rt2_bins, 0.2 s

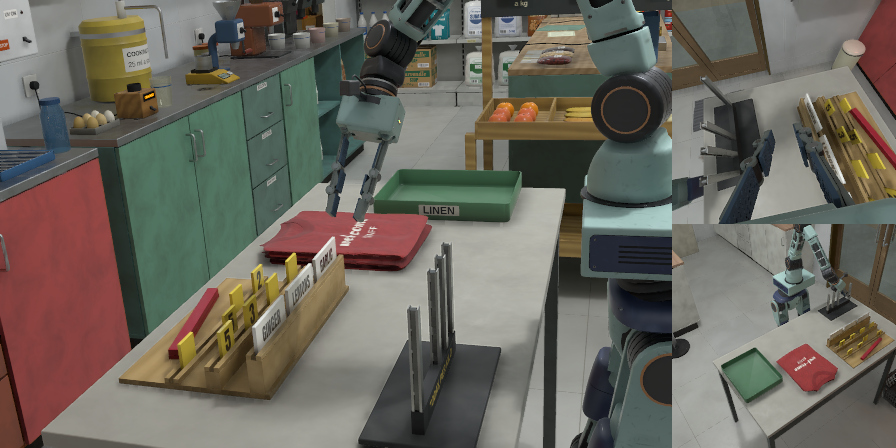R 459 139 1093, 16 56 -81, 99 -8 14, 34. Base. Camera 90 1330 1498, 29 -90 -33, -96 -29 -7

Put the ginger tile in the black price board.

0 153 148 108 102 136 127 204 128 128 128
